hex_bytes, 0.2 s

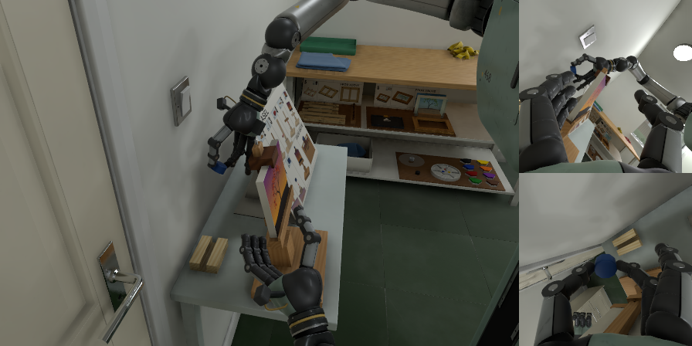R -89 471 775, -47 83 -30, 54 54 65, 29, tips 0 -25 144, 23 78 145, 0 22 146, -23 89 140. L 32 460 527, -28 -41 87, 71 -70 -10, 90, tips 0 55 145, 23 -53 147, 0 -53 147, -23 -52 147. Base. Camera 727, 0 54 84, 100 0 0

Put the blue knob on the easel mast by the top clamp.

7DA6C26C976D85C58BE27800800800800800800800800800800800800800800800800800800483800800800800800800800800800800800800800800800
